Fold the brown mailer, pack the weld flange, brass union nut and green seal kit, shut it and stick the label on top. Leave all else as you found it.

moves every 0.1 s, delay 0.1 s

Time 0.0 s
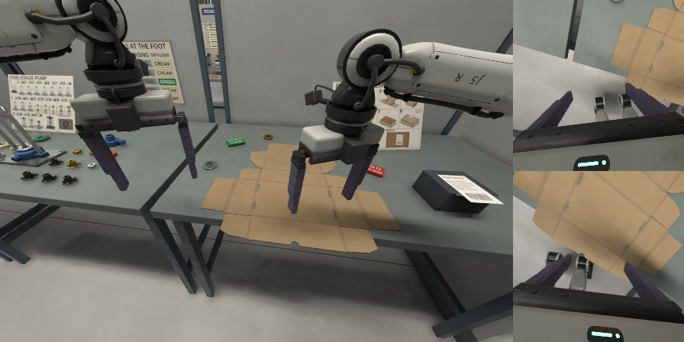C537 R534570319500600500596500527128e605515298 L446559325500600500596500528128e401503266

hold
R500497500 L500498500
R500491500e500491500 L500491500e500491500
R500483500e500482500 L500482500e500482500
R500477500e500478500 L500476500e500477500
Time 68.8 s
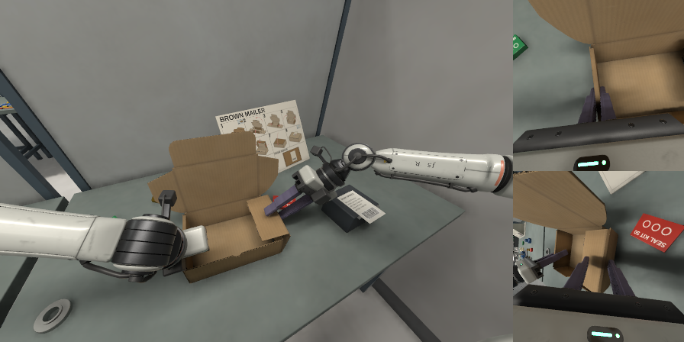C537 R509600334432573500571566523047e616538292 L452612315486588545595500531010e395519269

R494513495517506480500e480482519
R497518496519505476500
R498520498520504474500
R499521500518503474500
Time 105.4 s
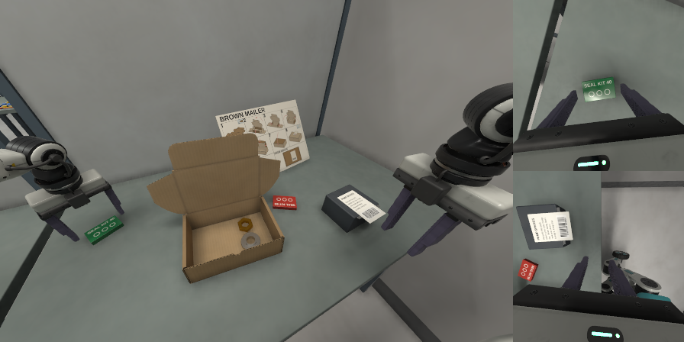C537 R574583304500600500527500404050e631542262 L378610335486599510559500581105e378531255

hold
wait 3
L500500501
hold
hold
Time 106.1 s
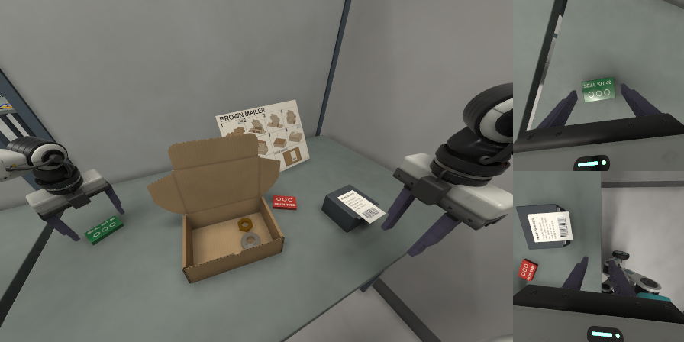C537 R574583304500600500527500404050e631542262 L378610336486598510559500581105e378531255

hold
L500511500
L499521500
L498518500
L499508501500500500460
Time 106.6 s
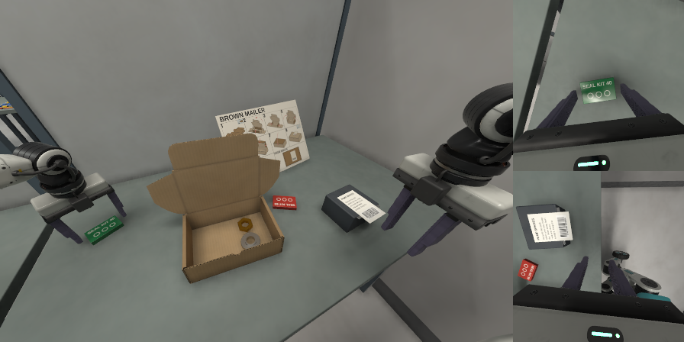C537 R574583304500600500527500404050e631542262 L378614336486598510559500581105e379533256

L500503500500500500460
L500502500500500500460
hold
L500500500500500500460
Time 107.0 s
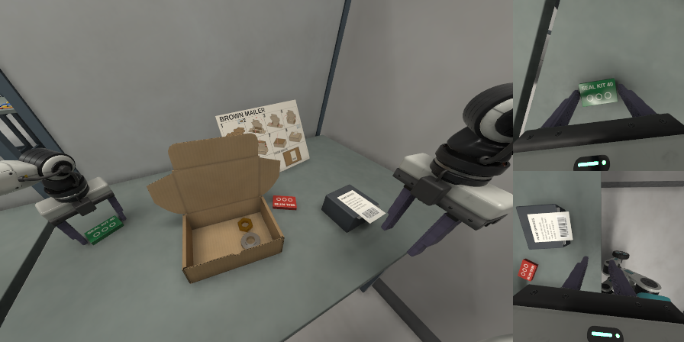C537 R574583304500600500527500404050e631542262 L378617336486598510559500581085e379534256

L500500500500500500490
L500500500500500500490
L500500500500500500490
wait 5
L500496500
L500489500
L501469500
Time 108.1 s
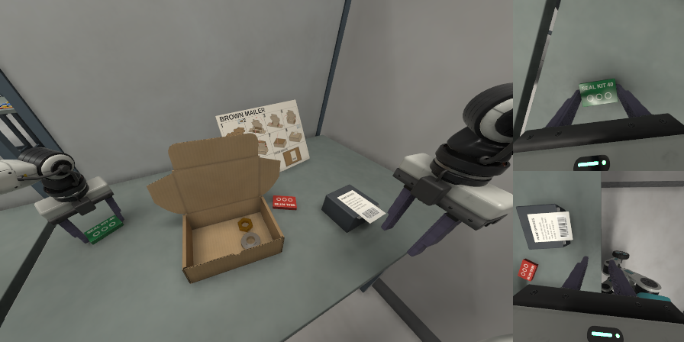C537 R574583304500600500527500404050e631542262 L378616336486598510559500581084e379534256

L504452498500501500500
L518451490500503500500e497474490
L532462481499506500500
L543476475499508500500
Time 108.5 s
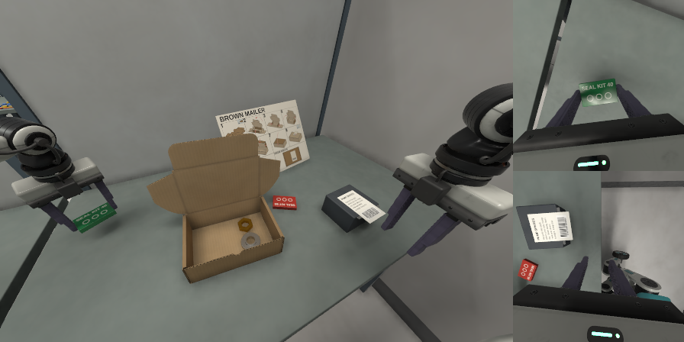C537 R574583304500600500527500404050e631542262 L383598333486598511561500579084e378526253

L549487472499509499500
L552493471499509499500
L552494471499509500500
L552494471500509500500
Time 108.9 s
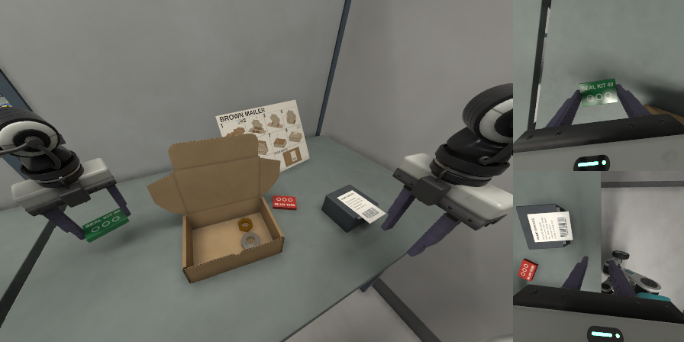C537 R574583304500600500527500404050e631542262 L401592323487598513570500571084e375521247

L553494471499510499500
L554494475499510499500e510489510
L557495483499511499500e516486518
L558498497499511499500
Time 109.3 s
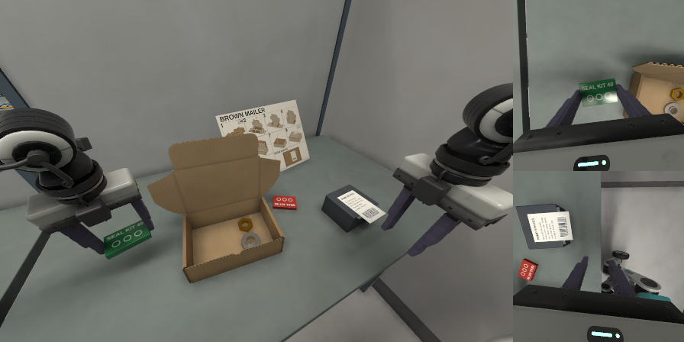C537 R575583304500600500527500404050e631542262 L426588310489598515581500559084e377517249

L557500510499512499500
L556502520500512499500
L555503525500512499500
L552509527501511499500
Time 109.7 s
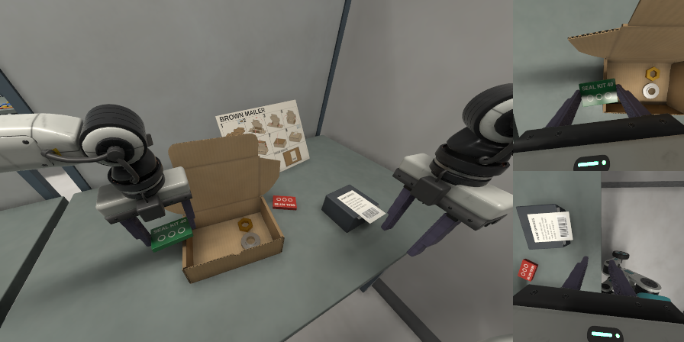C537 R574583304500600500527500404050e631542262 L448589313491599515589501546084e390515263

L547517526501510500500e539508529
L532533520501507500500e529515522
L517547514501504499500e516522515
L505547509e505524509
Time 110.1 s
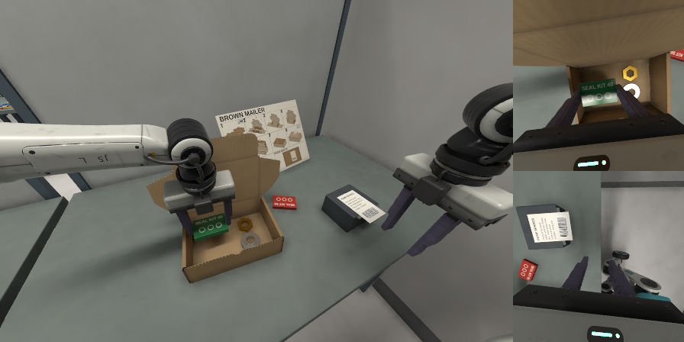C537 R574583304500600500527500404050e631542262 L468599324494599516595501532084e407518276

L500539505501501499500
L499527502
L499516500
L499508500
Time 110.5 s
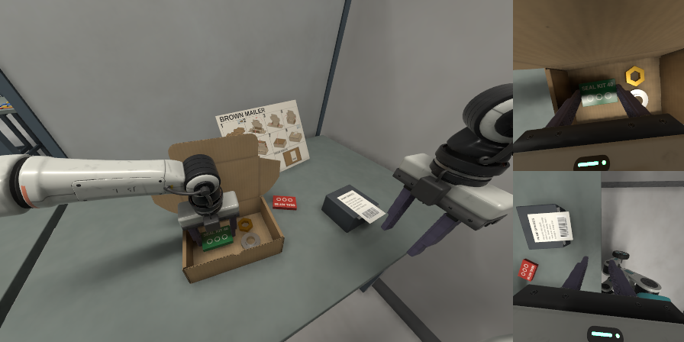C537 R574583304500600500527500404050e631542262 L469613326495598516595500531084e409527279

L499505500500500500513
hold
L500501500
hold
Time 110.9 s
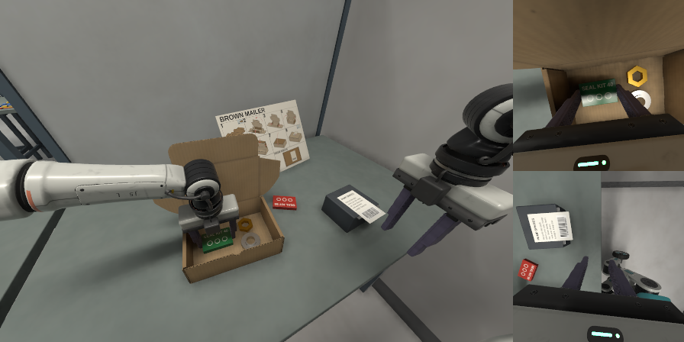C537 R574583304500600500527500404050e631542262 L469616326495598517595500531084e409529279

hold
hold
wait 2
L500493500
L500483499
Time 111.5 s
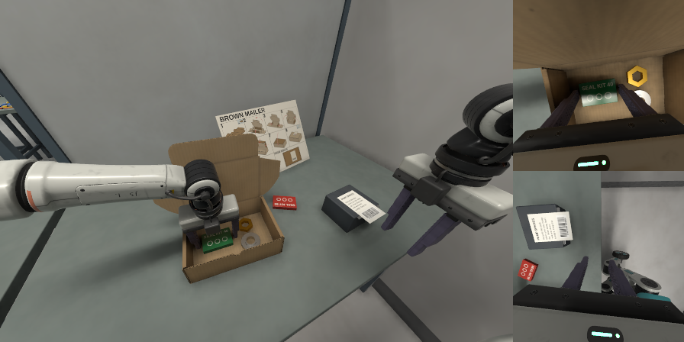C537 R574583304500600500527500404050e631542262 L469616325495598517595500531097e409529279

L501462497
L501444495500499500460
L495438491500492499460
L487442488500484498460
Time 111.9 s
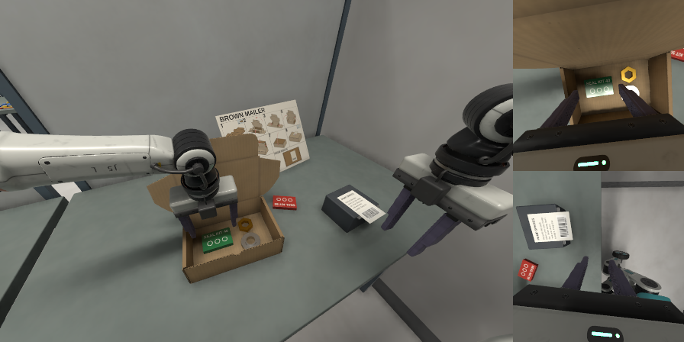C537 R574583304500600500527500404050e631542262 L469597324495598517594499533097e408521277

L477447484500473496500e481472478
R497499502 L469451480500464494500e476474472
R481493515 L465454480500460493475e474477469
R463486529500499500500 L464457483499459493500e478481470
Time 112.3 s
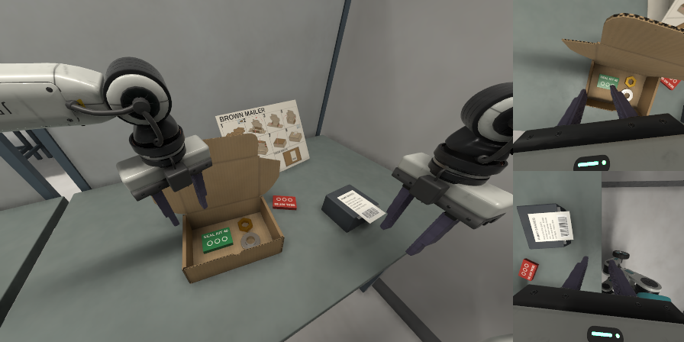C537 R573583305500600500527500404050e631541263 L458574317495599516571492570057e399509268

R454484536 L466465495498458494500e487485479
R453484537 L470474509496458494500e498491491
R454483537 L476485528494459495500
R454484537501499501500 L479494542494460495500
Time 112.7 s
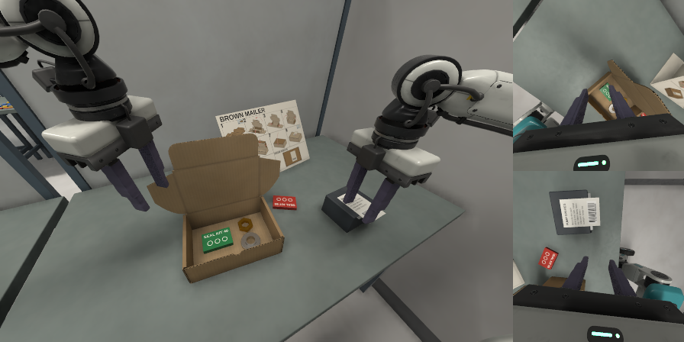C537 R554576321501600499528499404050e621524283 L444560317497600509516492598051e393502258

R453484538 L484500543494466496500
R453483537501499501500e454476531 L488502535496474497500
R453483537501499501500e452478527 L493502520498485499500
R454483537
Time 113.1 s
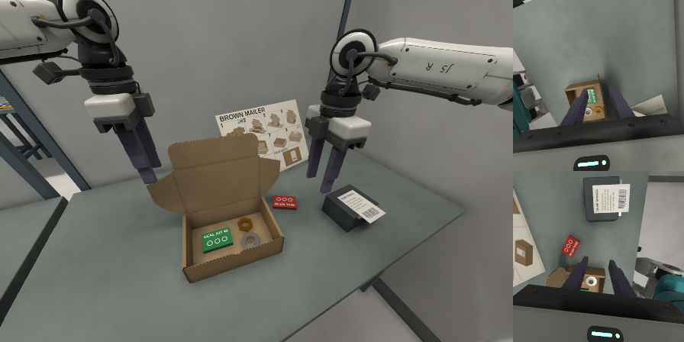C537 R534568336500600499529499404050e602512299 L438559333501600499470501595051e402504267

R454483537501499500500
R455484535
R462487530501499501500
R473490523
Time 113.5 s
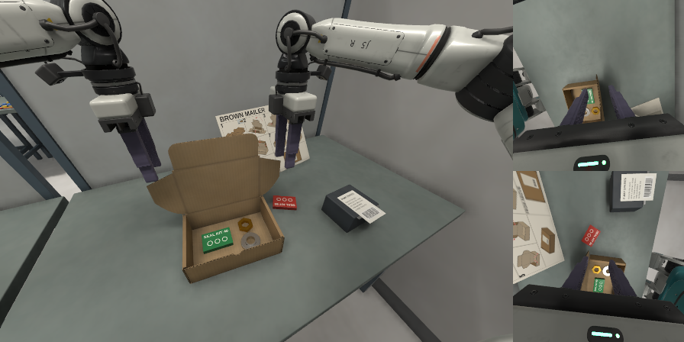C537 R515562352501600499530499405050e578507309 L438560334500600500469500595051e404505268

R485494514
R493497506
hold
R500499501
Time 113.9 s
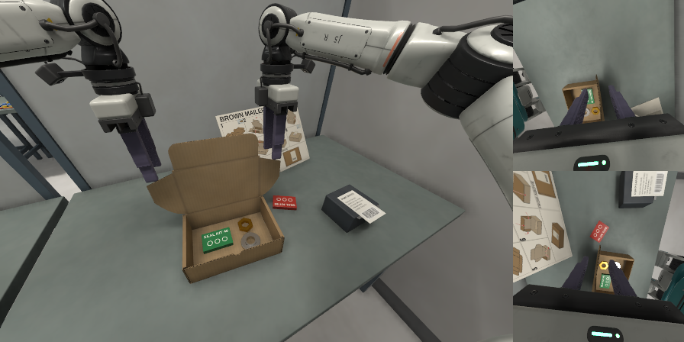C537 R509560357500600499531499405050e567507312 L438560334500600500469500595051e404505268

hold
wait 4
R501500501
hold
hold
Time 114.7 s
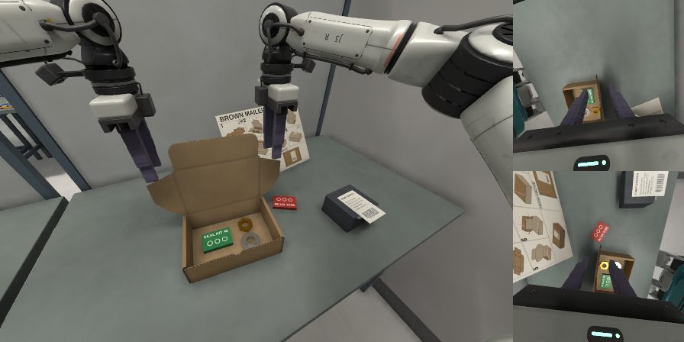C537 R509559357500600500531500405050e567506312 L438560334500600500469500595051e404505268

hold
R500512499 L500512500
R500524499 L501524499
R501530499 L501530499
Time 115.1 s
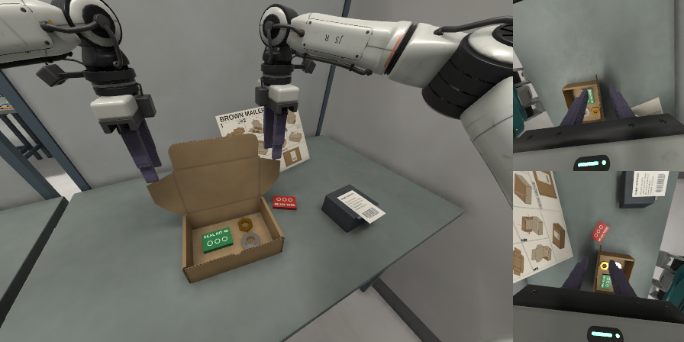C537 R509561357500600500531500405050e568507312 L438561334500600500469500595051e403505268

R500528499500500500460 L500527499500500500460
R500517499500500500460 L500517499500500500460
R500507500500500500460 L500507500500500500460
hold
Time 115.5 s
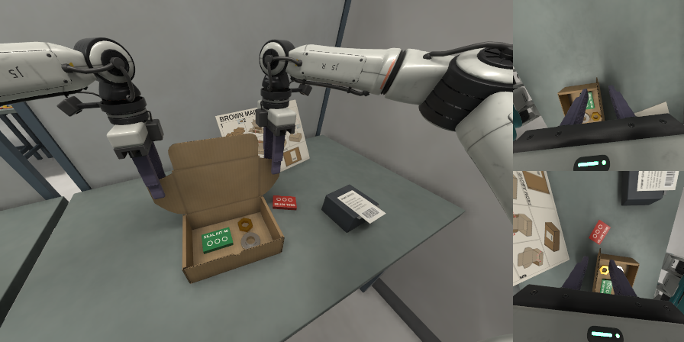C537 R509572357500600500531500405050e570512313 L438572333500600500469500595051e400510269

L500500500500500500460
R500500500500500500471 L500500500500500500477
R500500499500501500500 L500500499500498500500
R501500496500511500500e502494497 L502500496500488500500
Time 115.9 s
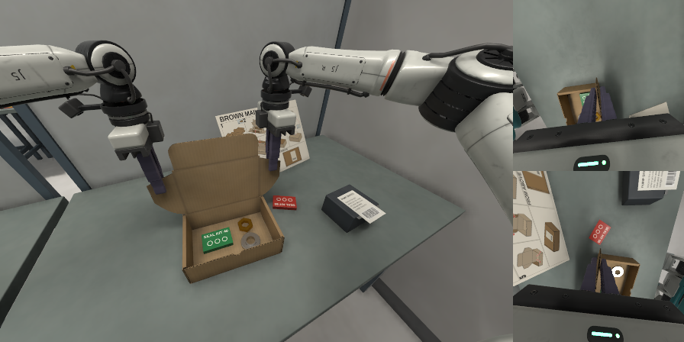C537 R509573357500600500531500405010e571512313 L438573333500600500469500595011e400510269

R502499492500524500500 L504500493500477500500
R500499489500536500500 L507500491500465500500e499490494
R499500486500545500500 L510500490501455500500e500487493
R496500483501550500500 L513500490501449500500e502487494
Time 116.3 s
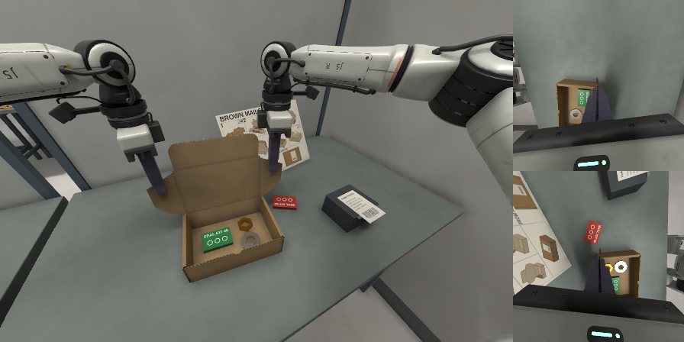C537 R510573354500600500499500400002e572509312 L439573331500600500440500580002e400508267

R493500482501552501500 L516500491502447500500e505486495
R490501483502552502500 L518501492503448500500e507485495
R489501484503551503500 L518502493504450500500e508485495
R490504484505545505500 L518504493508455499500e506483492
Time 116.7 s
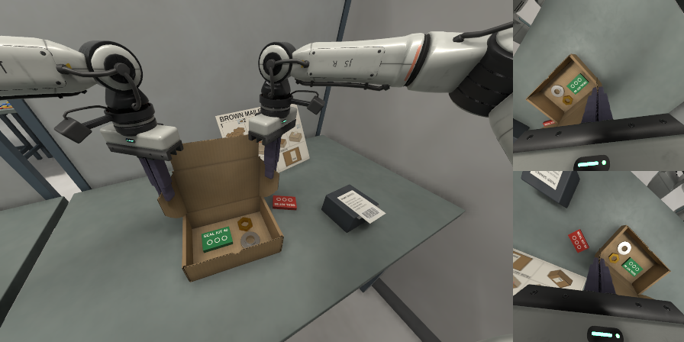C537 R507573346499600503430501429002e574504309 L446573326499600503401499516002e401502265

R493506483509536507500 L516506490512464500500
R499511481514523508500 L513511486516477502500
R504515481517511508500 L509515483519489504500
R507520480519503507500 L507519481520496506500
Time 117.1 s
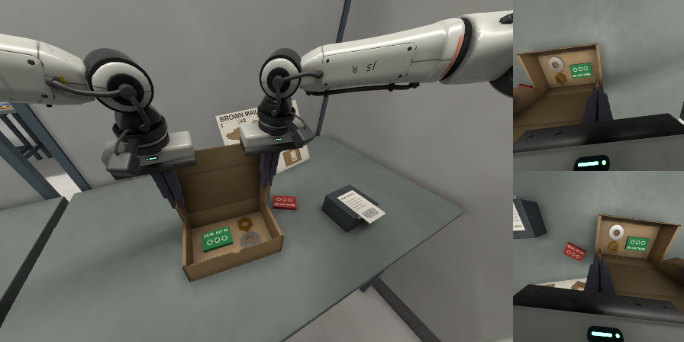C537 R505575339494598520403499474002e580499304 L452575322494598520407501464002e403493259

R508523481519501506500 L506523481519499507500
R507525482517501505500 L505525482517500507500
R506525485513500504516 L504525484513499505500
R505518490506497500500 L503518490506499502500
